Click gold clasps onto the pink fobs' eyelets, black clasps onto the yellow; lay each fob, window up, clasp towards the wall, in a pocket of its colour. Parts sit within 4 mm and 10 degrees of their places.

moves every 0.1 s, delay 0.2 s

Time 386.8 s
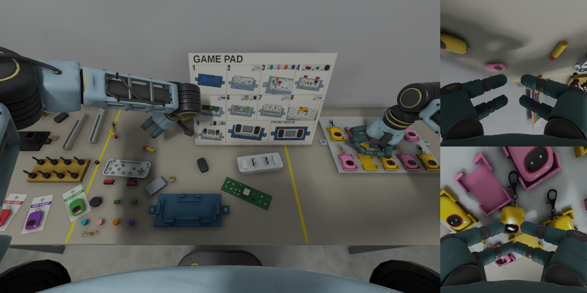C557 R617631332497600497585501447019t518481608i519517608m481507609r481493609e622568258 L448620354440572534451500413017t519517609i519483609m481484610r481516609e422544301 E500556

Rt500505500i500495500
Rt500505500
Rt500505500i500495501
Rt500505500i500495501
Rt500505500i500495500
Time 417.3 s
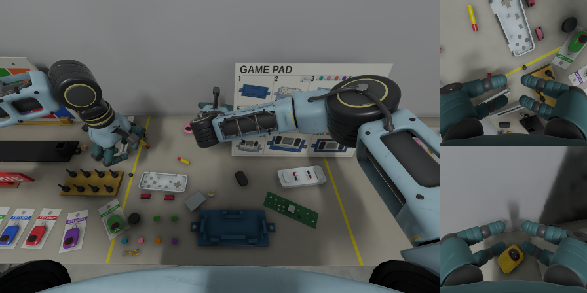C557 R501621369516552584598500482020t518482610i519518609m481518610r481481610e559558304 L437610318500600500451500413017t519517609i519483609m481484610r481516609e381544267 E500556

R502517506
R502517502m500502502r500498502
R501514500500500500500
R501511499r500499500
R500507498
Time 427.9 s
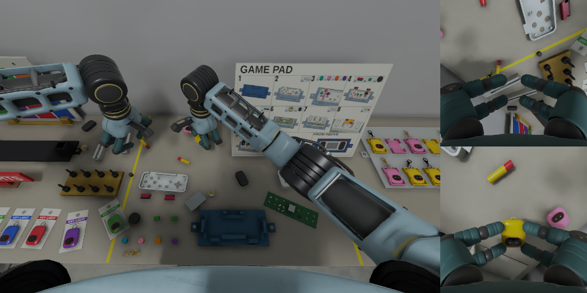C557 R488624340495600503444494582022t519481607i519519607m481518606r481481607e548589291 L437610330478597512451499413017t519517609i519483609m481484610r481516609e389541279 E500556

R544483467518478525500e582528459 L504520546516501525500
R545492466520478524500 L503527535512501520500
R543498468522480523500 L501527522509501513500
R540500470522482521500 L501522510
R531500475519486516500 L500513503
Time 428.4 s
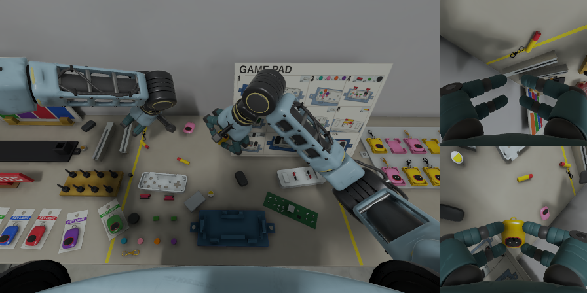C557 R503611329459589520432456558022t519481607i519519607m481518606r481481607e580599279 L437616351444577531451499413017t519517609i519483609m481484610r481516609e410542296 E500556

R521499482513491510500
R511500490507495506500 L499502500
hold
R501501498501499501500
hold
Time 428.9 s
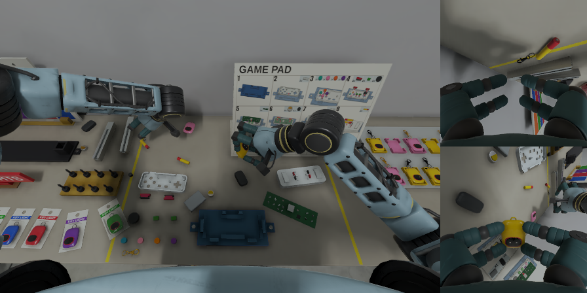C556 R514611320437571530436430531022t519481607i519519607m481518606r481481607e601601257 L437622355440572535450500413017t519517609i519483609m481484610r481516609e414546299 E500556

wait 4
L499500499
R499500500
hold
hold
R500500499
hold
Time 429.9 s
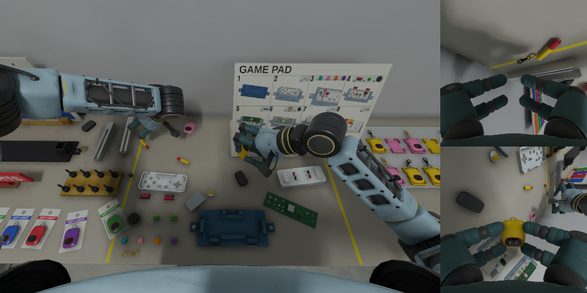C557 R515611320436571530436429530022t519481607i519519607m481518606r481481607e602601255 L437622355440572535450500413017t519517609i519483609m481484610r481516609e414546298 E500556

hold
Re507492504
Re518478511
R500499499e526465516
Re528458518
Re524457517
Re520458516
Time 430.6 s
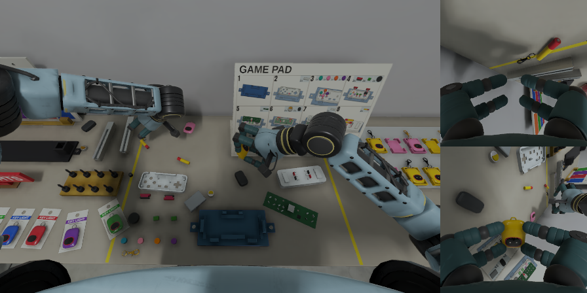C557 R514611320436571530436429530022t519481607i519519607m481518606r481481607e607595258 L437622355440572535450500413017t519517609i519483609m481484610r481516609e414546298 E500556

Re516460514
Re511467512
hold
hold
hold
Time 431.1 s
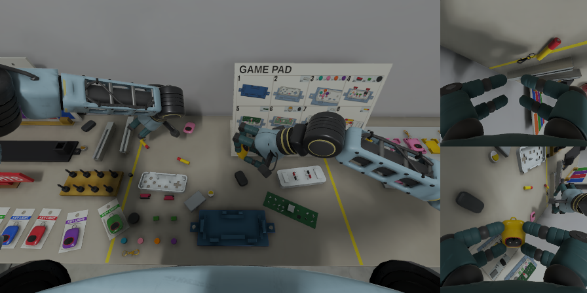C557 R515611320436571530436429530022t519481607i519519607m481518606r481481607e616576265 L437622355440572535450500413017t519517609i519483609m481484610r481516609e414546298 E500556

hold
L498501500
L495503502
L488508506
L483513510500501500500
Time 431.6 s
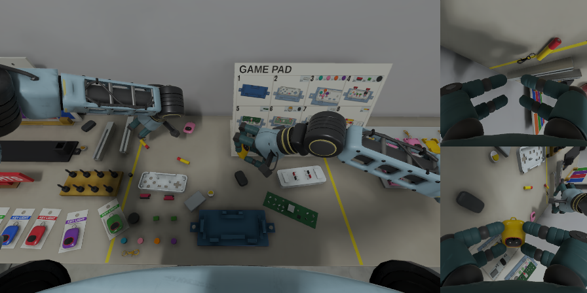C557 R515611320436571530436429530022t519481607i519519607m481518606r481481607e616575265 L437622355440572535450500413017t519517609i519483609m481484610r481516609e414546298 E500556

L480517512
Ri500484488m500486491 L481519512500502500500
L486519508
L492517504
L496512501
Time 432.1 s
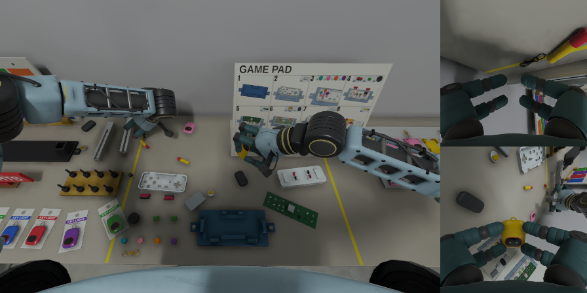C557 R515611320436571530436429530022t519481607i519519607m481518607r481481607e616575265 L430629359440572535449500414017t519517609i519483609m481484610r481516609e412549298 E500556

L499507499
L500503499500501500500
L502501499500504500500
L506501500500511499500
L510501501500518499500e487502493
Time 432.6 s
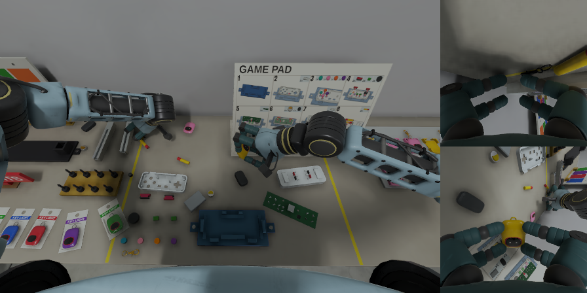C557 R515611320436571530436429530022t519481607i519519607m481518607r481481607e616575265 L428633360440572536448499415017t519516609i519483609m481484610r481516609e413552298 E500556

L515501501500527499500e481499490
L519501500500534499500e477500487
L522501500500539500500i500499501e473501483
L523501498500541500500t500500501
Re500501500 L523501497500542500500e471505479
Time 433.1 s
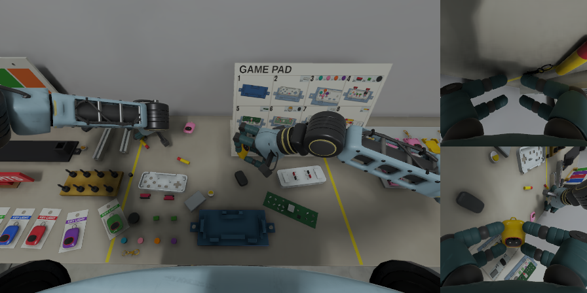C556 R515611320436571530436429530022t519481607i519519607m481518607r481481607e616575265 L434633362457573553423500437017t519517609i519484609m481484610r481516609e407551295 E500556

L522501495500542500500
L522501493500542499500e472504476
L520501492501542499500e475505476
L519501491501542499500e478501478
L518501490501541499500i500499501e482502480
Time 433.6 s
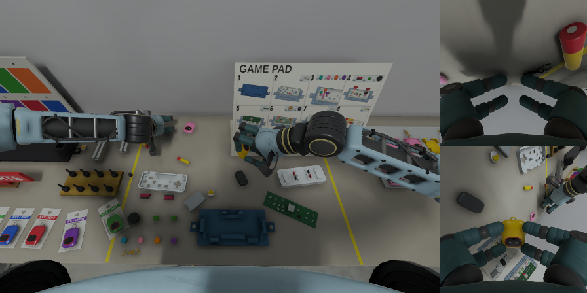C556 R515611320436571530436429530022t519481607i519519607m481518607r481481607e616575265 L444632361494573568400499492017t519517609i519484609m481484610r481516609e395551287 E500556

L516501490501537499500e487500485
L513501491501531499500e491499490
L509501494501522499500e495499494
L505500496501513499500e498499498
L503496498501507499500e498498498
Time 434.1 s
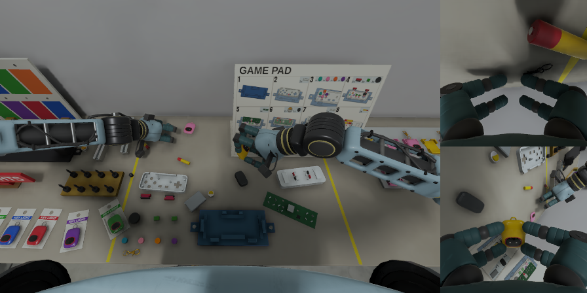C556 R515612320436571530436429530022t519481607i519519607m481518607r481481607e616576265 L452633357530573562410499544017t519517609i519484609m481484610r481516609e388552280 E500556

L502491499e497497497
L501479499500502500500e495493493
L499468498499502502500e494488491
L496465498495506508500i500500499e498482496
L494469498491512513500e502482501
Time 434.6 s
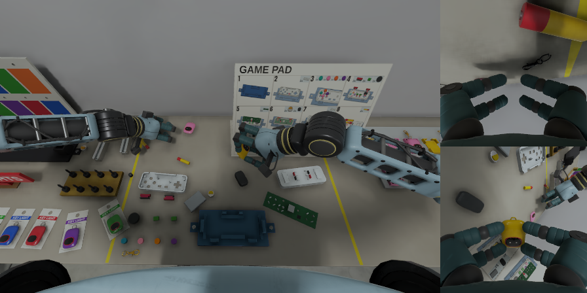C557 R515612320436571530436429530022t519481607i519519607m481518607r481481607e616576265 L453629356535572559414499552018t519517610i519483610m481484610r481516609e387551277 E500556

L492479497486519518500e508485509
L491488495483524521500
L490495494481527521500t500500499
L491499494480529520500
L492507495481527517500
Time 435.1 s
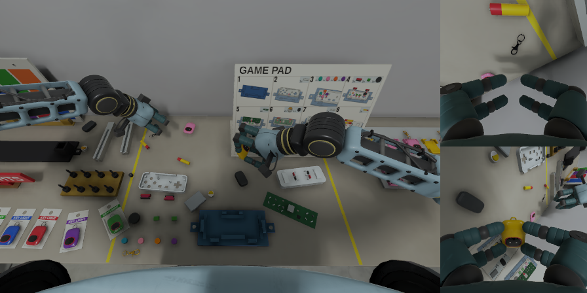C557 R515612320436571530436429530022t519481607i519519607m481518607r481481607e616576265 L448620355527589536432491573018t519517610i519483609m481484610r481516609e389544279 E500556

L493514496483523513500
L495519497488516508500
L497519498493509505500
L498514498
hold
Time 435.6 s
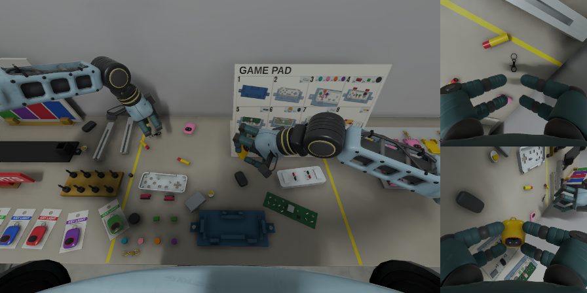C557 R515612320436571530436429530022t519481607i519519607m481518607r481481607e616576265 L445626353517598508459500591018t519517609i519483609m481484610r481516609e397545288 E500556

hold
hold
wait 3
Rt500509495i500484487 L500502499
L500505499500499500500
L500512499
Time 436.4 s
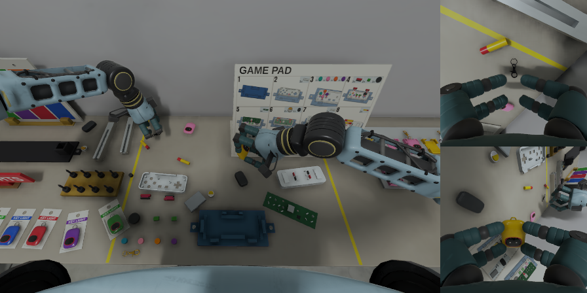C557 R515612320436571530436429530022t519481607i519519607m481518607r481481607e616576265 L445628353516598507459500591018t519517609i519483609m481484610r481516609e398546288 E500556

L499518500500498500500
L499522500
L500522499e507509506
L500515499e505505504
L500508499e504502503
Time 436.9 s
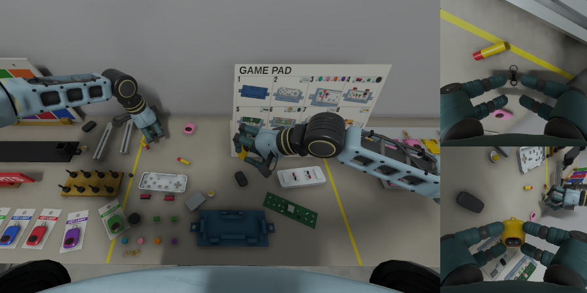C557 R515612320436571530436429530022t519481607i519519607m481518607r481481607e616576265 L445634353516599507458500591018t519517609i519483609m481484610r481516609e399548289 E500556

L500503499500500500500
Lt500500501i500500501
hold
Lt500496501i500504501m500506499r500495499
Lr500495500
Lt500496501i500504501r500495500
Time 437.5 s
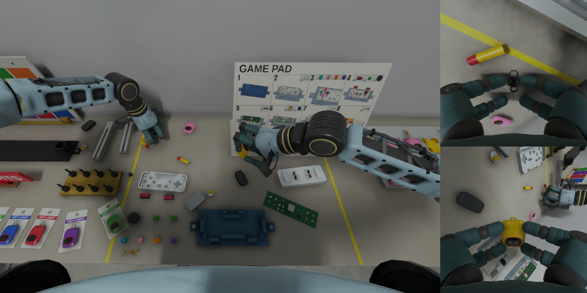C556 R515611320436571530436429530022t519481607i519519607m481518607r481481607e616576265 L445636353515599507458500591016t519516608i519484608m481484610r481516609e400548291 E500556

Lt500496501i500504501m500505500r500495500
Lt500496501i500504501m500505500r500495500
Lt500496501i500504501r500495500
Lt500496501i500504501m500505500r500495500
Lt500496501i500504501r500496500
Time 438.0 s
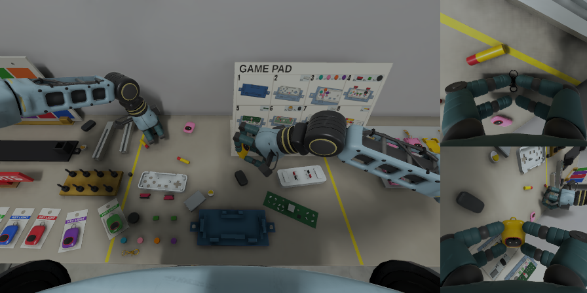C556 R515611320436571530436429530022t519481607i519519607m481518607r481481607e616576265 L445636353515599507458500591004t519509608i519490608m481491609r481510609e400548291 E500556

Lt500500501i500500501m500501500r500499500
Lt500500499i500502498m500502497r500497497
hold
Lt500498499i500503498m500504497r500496497
hold
